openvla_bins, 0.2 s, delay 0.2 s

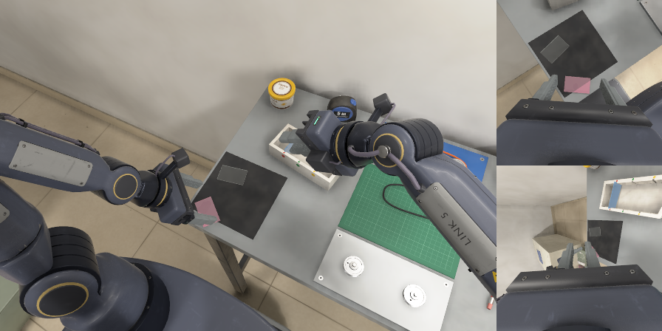R 79 -41 650, -55 -7 83, 64 59 48, 22. L -97 76 771, 56 23 80, 38 78 -50, 83. Camera 751, -9 -51 -86

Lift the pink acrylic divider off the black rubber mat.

128 128 128 128 128 128 50 129 134 139 129 130 129 183
